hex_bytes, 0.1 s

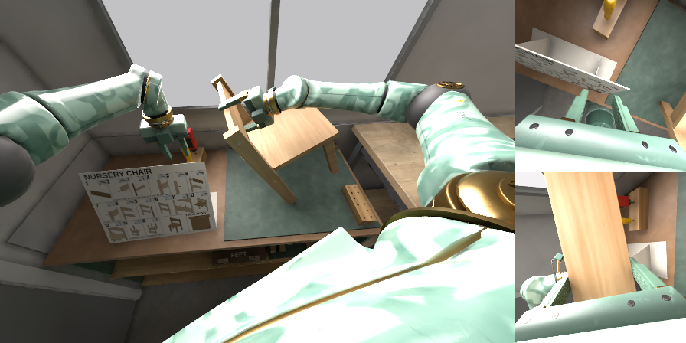R -78 313 477, -89 44 8, 45 89 12, 95. L -255 384 396, -1 100 2, 96 1 28, 44. Base. Head -29 50. Camera 716, 0 77 64, 100 0 0

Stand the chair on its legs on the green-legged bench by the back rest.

8547EB7298AA7F48393AA80080080080080080099F800800800800800
